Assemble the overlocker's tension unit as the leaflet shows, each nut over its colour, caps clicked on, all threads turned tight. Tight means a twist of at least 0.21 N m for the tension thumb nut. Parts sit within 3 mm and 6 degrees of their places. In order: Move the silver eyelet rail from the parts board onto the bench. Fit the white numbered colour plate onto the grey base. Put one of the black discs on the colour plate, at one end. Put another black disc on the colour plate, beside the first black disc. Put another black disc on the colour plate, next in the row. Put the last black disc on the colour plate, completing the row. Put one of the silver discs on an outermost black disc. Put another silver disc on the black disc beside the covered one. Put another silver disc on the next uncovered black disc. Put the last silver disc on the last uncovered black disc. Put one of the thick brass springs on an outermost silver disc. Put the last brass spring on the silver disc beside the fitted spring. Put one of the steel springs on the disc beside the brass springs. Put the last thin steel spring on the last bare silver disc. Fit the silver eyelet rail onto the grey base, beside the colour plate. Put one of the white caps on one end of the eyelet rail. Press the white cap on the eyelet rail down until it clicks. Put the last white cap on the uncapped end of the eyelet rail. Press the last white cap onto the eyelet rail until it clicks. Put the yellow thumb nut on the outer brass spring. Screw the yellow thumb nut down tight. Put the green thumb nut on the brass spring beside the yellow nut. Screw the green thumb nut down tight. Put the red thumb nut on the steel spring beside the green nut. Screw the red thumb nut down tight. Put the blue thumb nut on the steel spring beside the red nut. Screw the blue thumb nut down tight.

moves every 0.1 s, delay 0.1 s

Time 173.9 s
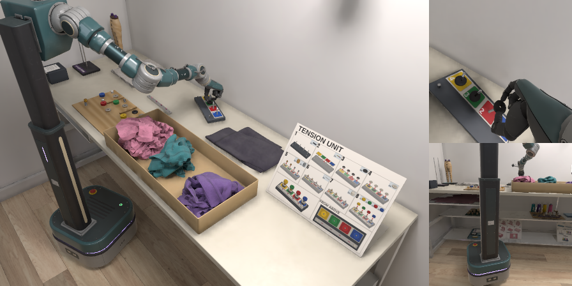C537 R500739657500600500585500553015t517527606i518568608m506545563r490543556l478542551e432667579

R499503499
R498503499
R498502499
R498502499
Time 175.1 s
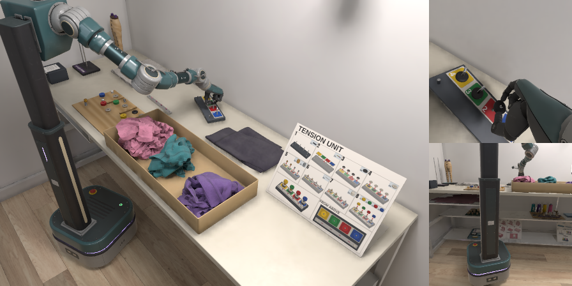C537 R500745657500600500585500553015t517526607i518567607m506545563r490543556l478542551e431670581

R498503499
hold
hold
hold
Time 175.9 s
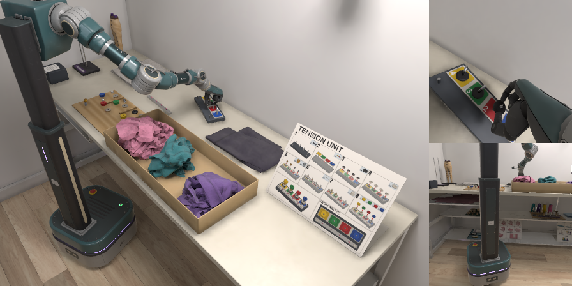C537 R500745657500600500585500553015t517526607i518567607m506545563r490543556l478542551e431670581

R498500500
R498502500
hold
hold
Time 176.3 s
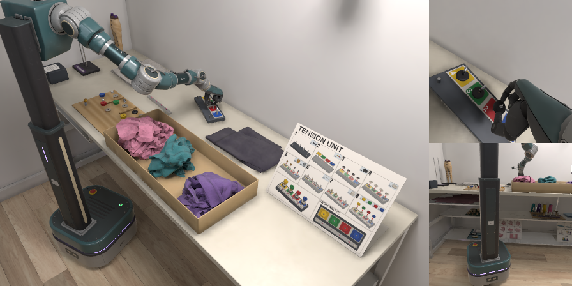C537 R500746657500600500585500553015t517526607i518567607m506545563r490543556l478542551e430671581

hold
R498505499
R498512499
R498515500
R498513500t500507498i500494498
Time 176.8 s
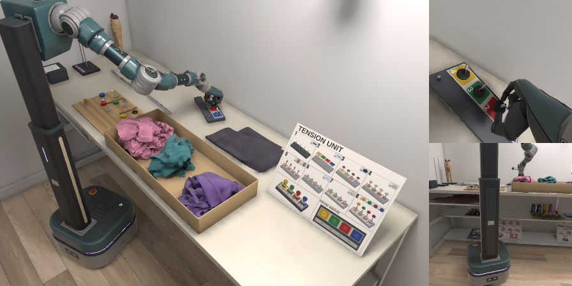C537 R500749657500600500585500553015t517526607i518567607m506545563r490543556l478542551e429672583

R498507500t500502499i500498499
Rt500499500i500501500
Rt500498500
Rt500497500i500502500
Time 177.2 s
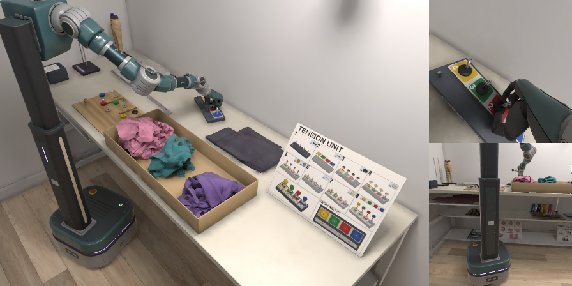C537 R500752657500600500585500553015t517526606i518568607m506545563r490543556l478542551e429673584

R499499499t500497500i500503500
hold
Rm500500501r500500501l500500501
Rm500499505r500498504l500498504
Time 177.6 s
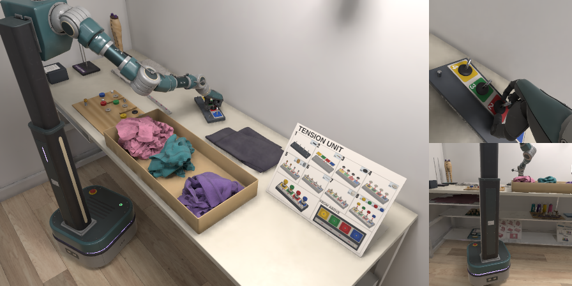C537 R500752657500600500585500553020t517523606i518571607m506545563r490543556l478542551e429673584

Rm500498507r500499503l500499503
Ri499501500m500498508r500498506l501499504
Rm500500506r500499505
R498497500t499498500i499502500m500501504r500500504l501498504
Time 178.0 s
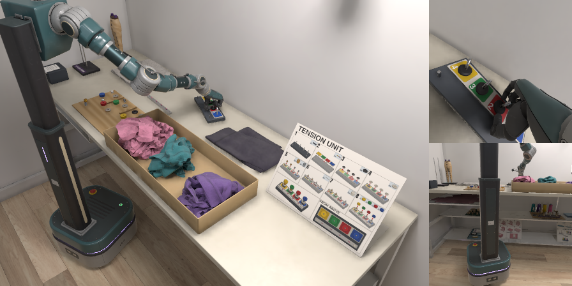C537 R500752657500600500585500553020t517523606i517571607m506543572r490540562l478540555e429673584

R498489500r500500502
R498479500r500500502l500499503
R496470499m500500501
R490466499r500500502
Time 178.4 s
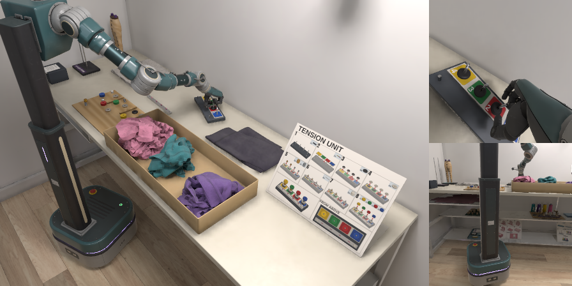C537 R500745657500600500585500553023t516521607i517573607m506544574r490540565l478539559e430670581

R478470499500501500500
R467476500
R456486499500502500500
R449493499500502500500
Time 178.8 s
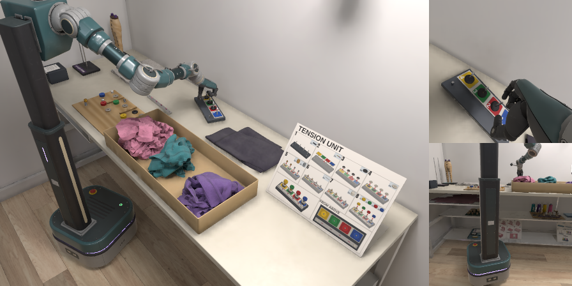C537 R488735657501600500586499552023t516521606i517573607m506544574r490540566l478539559e429667571

R444499499500502501500
R444500499500502501500
R444500499499503501500e486507487
R445500499499503500500
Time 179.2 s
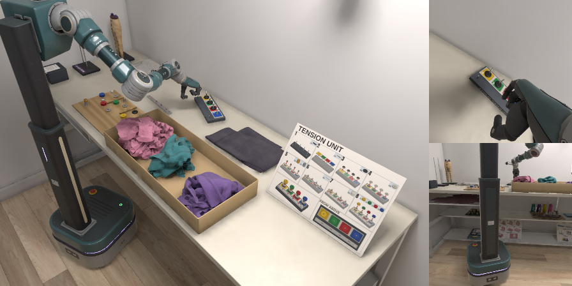C537 R466734656500600500587500548023t516521606i517573607m506544574r490540566l478539559e423670564

R445500499500502500500
R444502498500502500500
R444504498500502500500
R444507499500502501500
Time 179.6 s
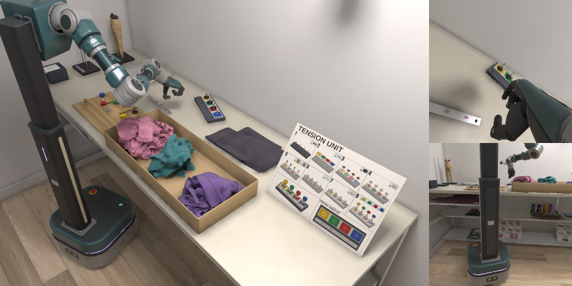C537 R444735656501600500589499545023t516521606i517573607m506544574r490540566l478539559e414676561

R445508499500502501500e475518498
R446510499499502500500e474518499
R446511499499502500500e472518501
R446512499500502500500e469518501
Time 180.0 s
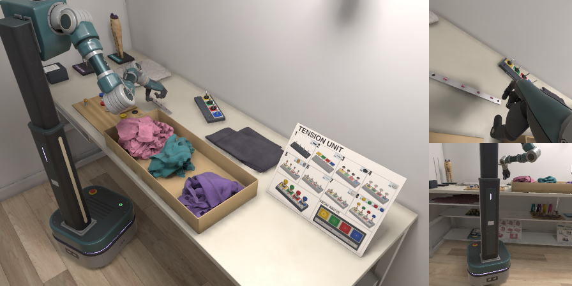C537 R422739655500600500590500543023t516521606i517573607m506544574r490540566l478539559e403684561

R446513498500503500500e467517501
R449515499
R457519499500502500500
R467523499
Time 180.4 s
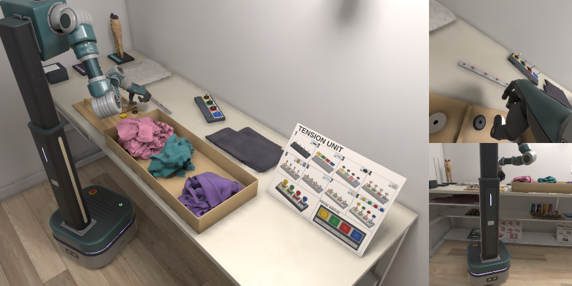C537 R402745655500600500592500540023t516521607i517573607m506544574r490540566l478539559e389690561

R481522499
R492517500
R498509501
hold
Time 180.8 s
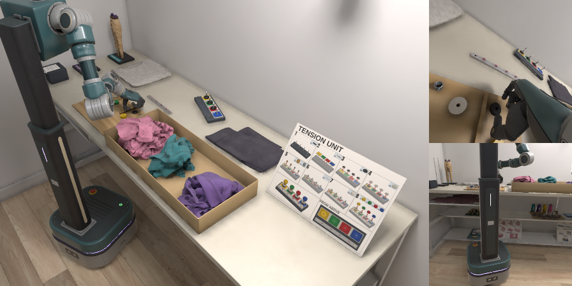C537 R397752655500600500592500539023t516521607i517573607m506544574r490540566l478539559e385692562

R499500501
R499500500
hold
hold
hold
R500500500
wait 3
R499501501
R499502500
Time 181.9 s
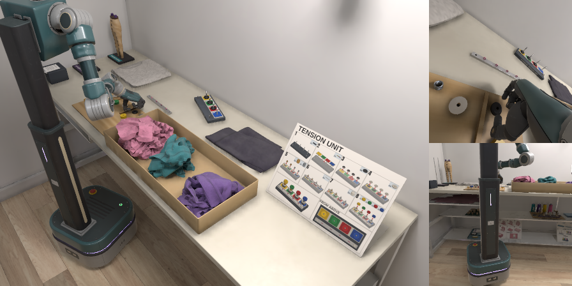C537 R397752655500600500592500539023t516521607i517573607m506544574r490540566l478539559e385692562

R499504500
R500505500
R499505500
R499505500
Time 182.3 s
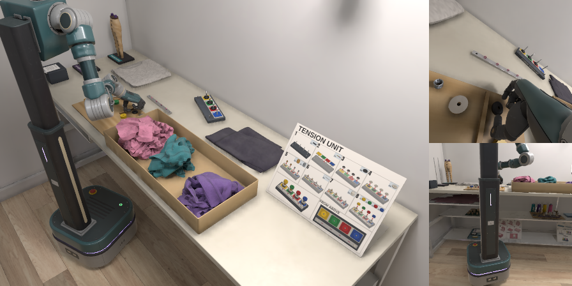C537 R397754655500600500592500539023t516521607i517573607m506544574r490540566l478539559e384692562

R499506500
R500506500
R499505501
R499505501
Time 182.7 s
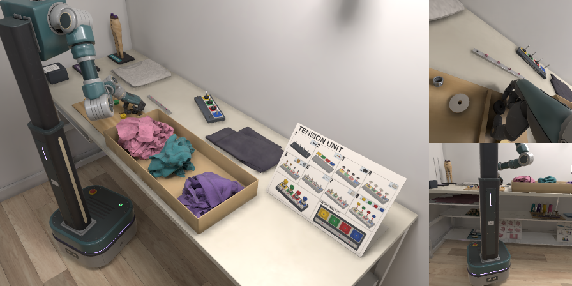C537 R397757655500600500592500539023t516521607i517573607m506544574r490540566l478539559e384692562

R499505500
R499499500
Rt501500500i500501501
hold
